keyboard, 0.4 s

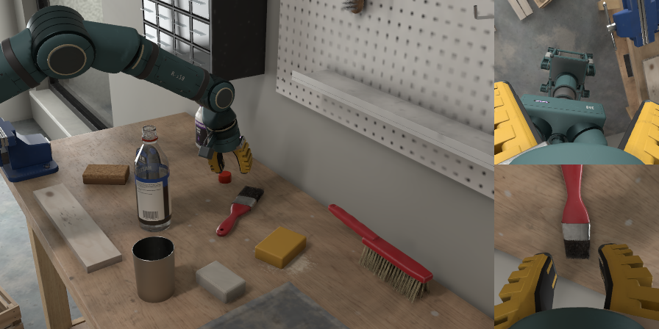R -22 587 1129, 20 96 18, -95 15 27, 43. L -806 288 1228, 0 100 0, 100 0 5, 87. Camera 714, 1 46 89, 100 -2 0

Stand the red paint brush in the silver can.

R> d8 f63 s27 i3 e5 j5 x1
